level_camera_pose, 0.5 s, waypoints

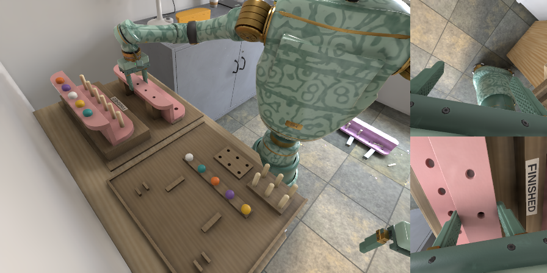R -259 529 776, 0 100 0, -72 0 -69, 58. L 455 527 121, 0 100 0, -91 0 42, 110. Base. Camera 638, 3 74 68, 100 -5 0
R435632444500600500428500431058 L614632280500600500409500542110 B500500500

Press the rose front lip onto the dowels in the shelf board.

R435632444499600499428499431070 L613632280500600500409500542110
